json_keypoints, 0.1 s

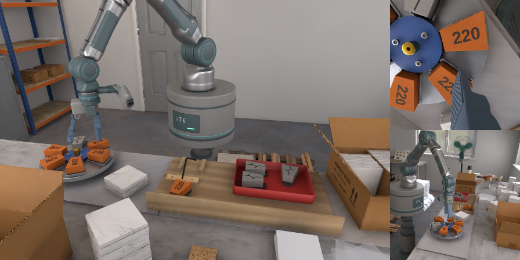R 565 -133 914, 1 1 -100, -75 67 0, 77. Base. Camera 1157 610 1353, -79 -44 -42, -49 87 -1
{"arm": {"points": [564.0, -134.1, 1033.5, 600.8, -165.1, 913.5, 528.7, -100.6, 913.6]}, "base": [0.0, 0.0, 0.000]}

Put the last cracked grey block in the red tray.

{"arm": {"points": [555.8, -171.9, 1033.3, 601.8, -186.0, 913.2, 509.5, -157.2, 913.4]}, "base": [0.1, 0.0, 0.000]}
